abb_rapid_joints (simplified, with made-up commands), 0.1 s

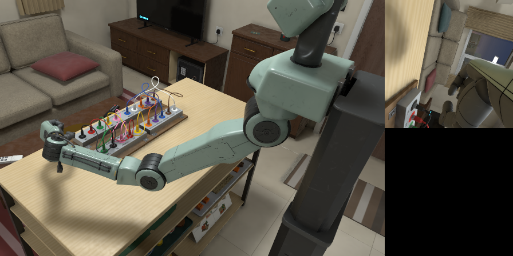R joints -25 43 56 -66 -63 -4, 847 109 137, 28 -88 -38, 96 29 3, 5, tips 23 39 129, 24 74 131, 8 53 89, -14 48 79. Torso joints 584. Base. Camera -118 680 931, 43 -69 -58, -81 -58 9
MoveAbsJ [-24.5,42.5,56.2,-65.8,-62.8,-4.4], v10, fine, tool0;
g_MoveTo 5.5;
Set_thumb [22.6,38.8,129.0];
Set_index [24.0,74.2,130.8];
Set_middle [8.2,52.5,89.5];
Set_ring [-13.9,48.1,79.4];
Set_torso [584.1];
Set_base [0.0,0.0,0.0];

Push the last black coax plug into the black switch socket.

MoveAbsJ [-27.6,44.1,57.7,-65.8,-67.0,-6.1], v300, fine, tool0;
Set_thumb [22.5,38.4,129.0];
Set_index [24.0,73.9,130.7];
Set_middle [8.2,52.7,89.1];
Set_ring [-13.9,48.1,79.6];
Set_base [-0.1,0.0,0.0];
